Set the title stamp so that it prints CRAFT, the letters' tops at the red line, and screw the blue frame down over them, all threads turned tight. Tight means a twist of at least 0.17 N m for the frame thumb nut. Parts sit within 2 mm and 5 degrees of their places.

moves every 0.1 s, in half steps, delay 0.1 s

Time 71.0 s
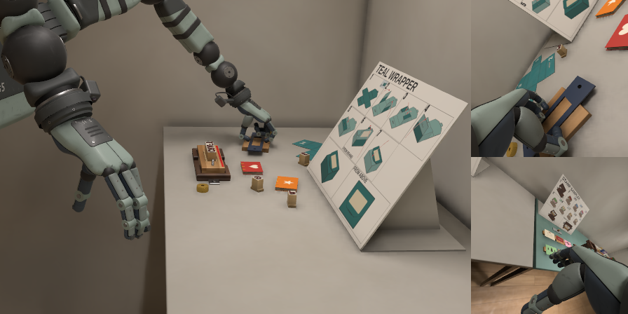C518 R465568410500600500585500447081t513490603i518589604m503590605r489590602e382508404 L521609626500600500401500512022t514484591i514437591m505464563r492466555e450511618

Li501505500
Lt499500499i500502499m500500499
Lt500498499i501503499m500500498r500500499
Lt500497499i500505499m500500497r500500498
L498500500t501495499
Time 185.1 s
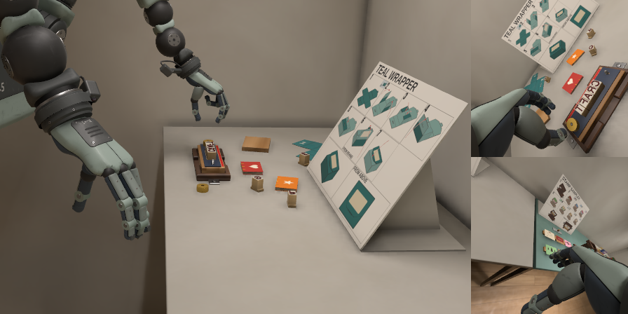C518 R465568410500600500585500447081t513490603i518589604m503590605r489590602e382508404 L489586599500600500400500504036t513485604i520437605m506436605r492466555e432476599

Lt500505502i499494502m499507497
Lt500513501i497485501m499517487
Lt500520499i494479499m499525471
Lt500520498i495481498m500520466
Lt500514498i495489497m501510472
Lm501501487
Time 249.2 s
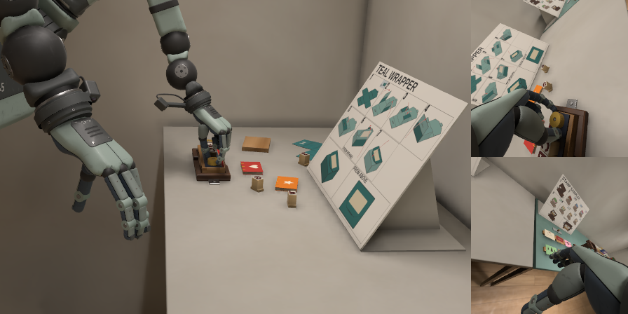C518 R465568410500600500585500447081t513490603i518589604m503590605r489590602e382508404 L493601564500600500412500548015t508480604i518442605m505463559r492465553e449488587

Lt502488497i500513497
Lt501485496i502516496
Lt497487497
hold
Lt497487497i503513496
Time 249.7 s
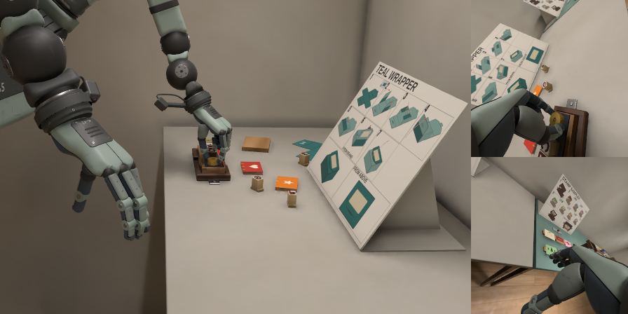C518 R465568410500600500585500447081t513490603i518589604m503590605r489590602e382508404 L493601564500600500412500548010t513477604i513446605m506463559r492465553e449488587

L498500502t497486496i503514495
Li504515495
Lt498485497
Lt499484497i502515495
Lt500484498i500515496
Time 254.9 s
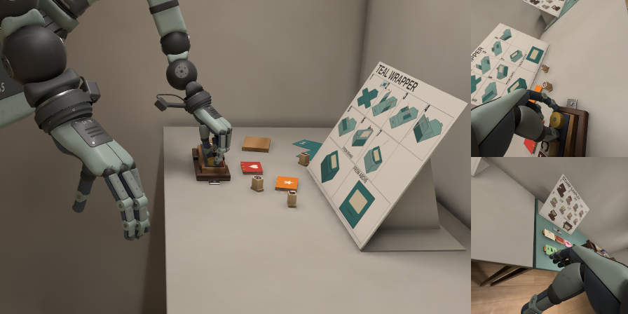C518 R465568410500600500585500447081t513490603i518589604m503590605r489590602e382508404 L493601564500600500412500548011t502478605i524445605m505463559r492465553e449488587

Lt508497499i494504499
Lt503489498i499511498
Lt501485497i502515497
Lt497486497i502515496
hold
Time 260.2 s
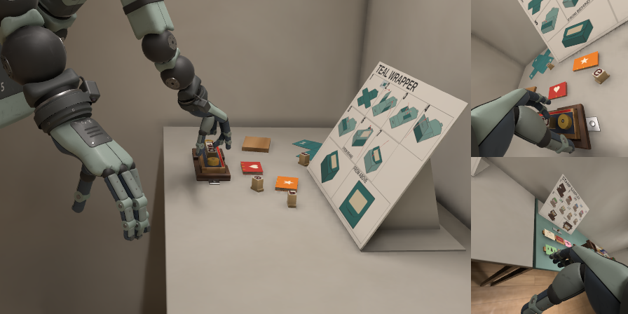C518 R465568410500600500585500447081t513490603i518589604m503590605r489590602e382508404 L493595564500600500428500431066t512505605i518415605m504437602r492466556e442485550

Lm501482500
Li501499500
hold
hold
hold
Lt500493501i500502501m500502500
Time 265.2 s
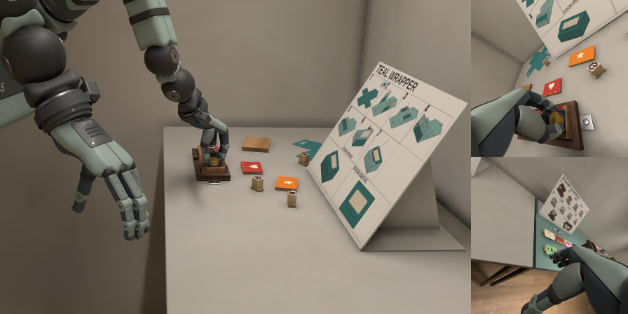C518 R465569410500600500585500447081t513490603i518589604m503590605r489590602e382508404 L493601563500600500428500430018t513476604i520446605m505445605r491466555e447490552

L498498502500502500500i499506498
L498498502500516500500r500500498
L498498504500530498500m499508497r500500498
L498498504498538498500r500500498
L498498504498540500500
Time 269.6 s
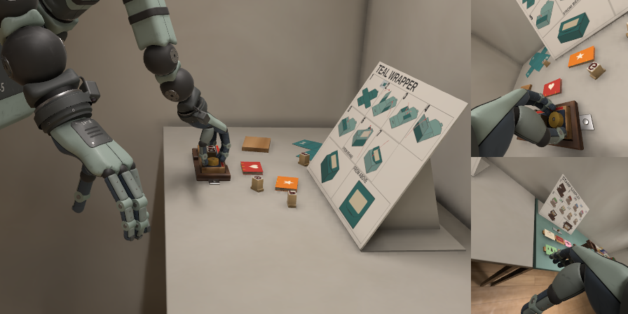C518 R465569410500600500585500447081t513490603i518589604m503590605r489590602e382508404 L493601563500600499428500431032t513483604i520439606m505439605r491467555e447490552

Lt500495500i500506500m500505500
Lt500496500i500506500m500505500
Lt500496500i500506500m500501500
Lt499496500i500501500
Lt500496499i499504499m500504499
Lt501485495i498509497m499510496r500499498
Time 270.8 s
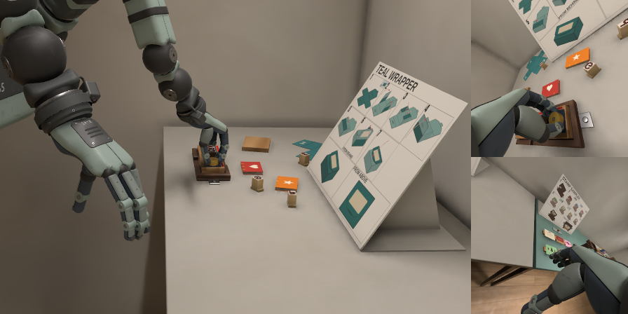C518 R465569410500600500585500447081t513490603i518589604m503590605r489590602e382508404 L493601563500600500422500438015t514474604i521448605m506445605r491466552e447489553

L498500502500532500500
L498500502500534500500t499475489r500499498
L498500502500534500500
L498500502498532500500t496475489i498515494m499512494r500499498
L498500502498524500500
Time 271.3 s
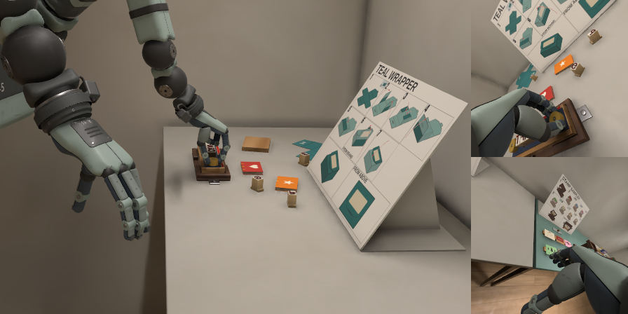C518 R465569410500600500585500447081t513490603i518589604m503590605r489590602e382508404 L493601564500600500407500463014t519474604i520447605m505448605r491465549e447487559

L498500502500516500500t493475489m500511495r500499499
L498500502500512500500
L498500502500512500500
L498500502500512500500t491475489r500499499
L498500502500512500500
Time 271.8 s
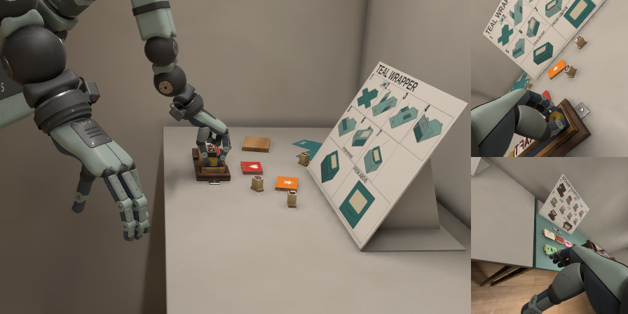C518 R465569410500600500585500447081t513490603i518589604m503590605r489590602e382508404 L493601564500600500402500478014t519474604i521447605m504448605r491464547e448487564

L498500502500512500500
L498500502500512500500
L498500502500498500500t490475489
hold
L498500502500498500500
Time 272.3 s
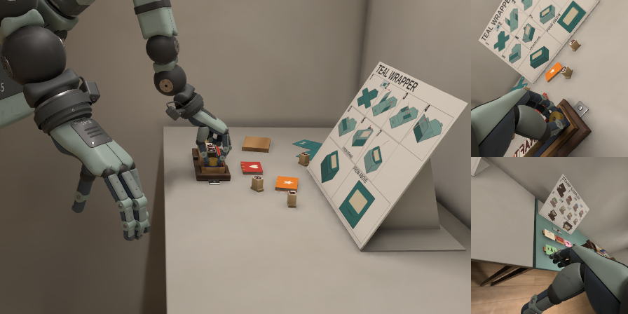C518 R465569410500600500585500447081t513490603i518589604m503590605r489590602e382508404 L493601564500600500401500484014t519474604i521447605m504448605r491463546e448486566

Lt489475489i497515495
hold
Lt492479492i497512496m500509496
Lt496492498i499505499m500504499
Lt501500500i500500499m500499500
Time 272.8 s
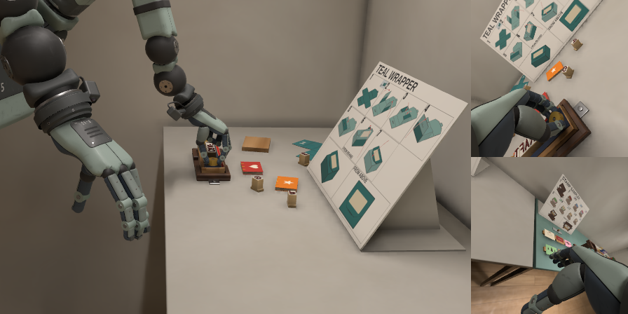C518 R465569410500600500585500447081t513490603i518589604m503590605r489590602e382508404 L493601564500600500402500483015t518475604i520447606m504448605r491463546e448486566

Li501499500
L498500502t499500500m500499500
Lt498501500i500499500m500499500
Lt498503500i500498500m500497500
Lt497506500i499494500m500493500r500501502
Lt495510500i499491500m501491500r500501504
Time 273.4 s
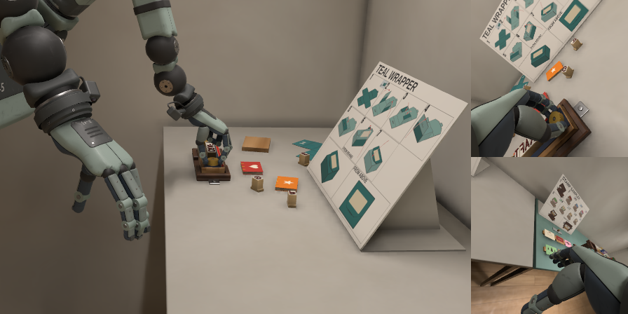C518 R465569410500600500585500447081t513490603i518589604m503590605r489590602e382508404 L493601564500600500401500483021t518478604i521444606m504444605r491464546e448486566

Lt496507500i499493500r500501504
Lt497504500r500501505
Lr500501504
Lt499500500r500501504
Lr500501503
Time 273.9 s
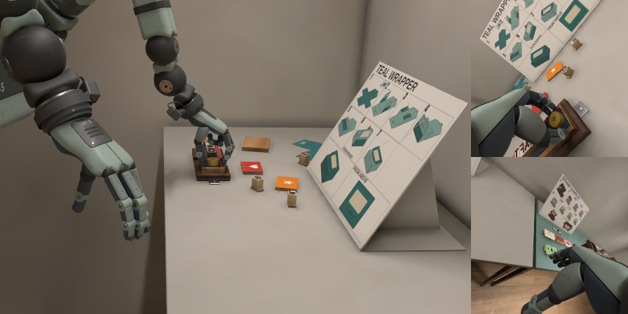C518 R465569410500600500585500447081t513490603i518589604m503590605r489590602e382508404 L493601564500600500401500483037t514486605i520436606m505436605r492466553e448486566

hold
hold
L498498502
L498492502
L498484502
L498470502
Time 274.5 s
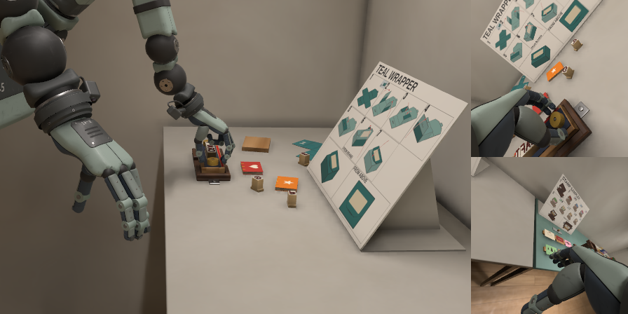C518 R465569410500600500585500447081t513490603i518589604m503590605r489590602e382508404 L493600564500600500401500483037t513485605i520436606m505436605r492466555e448486566

L498456502
L492444501
L486438499
L474434499t499500500
L462434498
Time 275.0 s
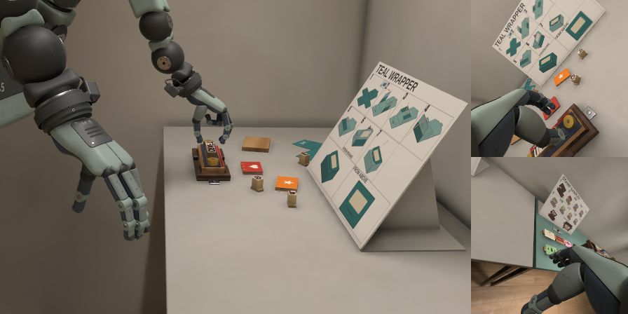C518 R465569410500600500585500447081t513490603i518589604m503590605r489590602e382508404 L491587564500600500401500483037t513485605i520436606m505436605r492466555e439477568

L455440497
L455448497
L466462498
L478476500
L488488501
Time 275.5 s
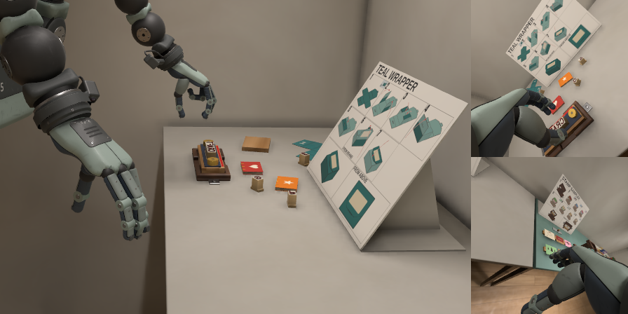C518 R464568410500600500585500447081t513490603i518589604m503590605r489590602e382508404 L481574562500600500401500483037t512485604i520436606m505436605r492466555e421467570

hold
hold
hold
hold
hold
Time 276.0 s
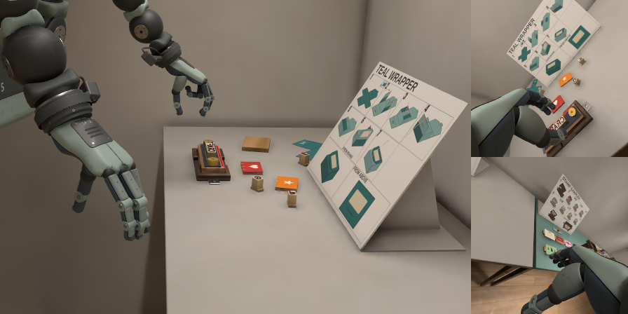C518 R465569410500600500585500447081t513490603i518589604m503590605r489590602e382508404 L480573562500600500402500483037t512485604i520436606m505436605r492466555e419466570

hold
hold
hold
hold
hold
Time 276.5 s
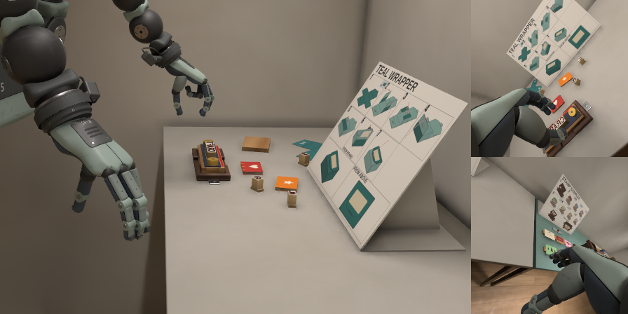C518 R465569410500600500585500447081t513490603i518589604m503590605r489590602e382508404 L480573562500600500402500483037t512485604i520436606m505436605r492466555e419466570

done
